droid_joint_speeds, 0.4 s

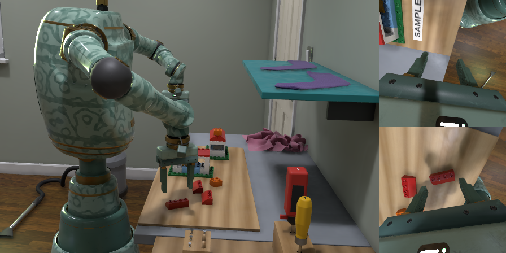R joints 82 64 -113 123 -138 76 -72, 335 -288 73, 1 0 -100, -90 -45 -1, 70. L joints 59 73 -83 141 92 -98 9, 273 276 131, 1 1 -100, -100 2 -1, 63. Torso joints 382. Base. Camera 433 -1426 551, -6 97 -25, 100 6 2

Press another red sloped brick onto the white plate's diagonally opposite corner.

[0.00, -0.01, 0.00, 0.00, 0.00, 0.00, 0.01, 0.36, -0.03, 0.10, 0.01, 0.02, -0.03, 0.07, -0.09, 0.43, 0.000, 0.000, 0.000, 0.000]
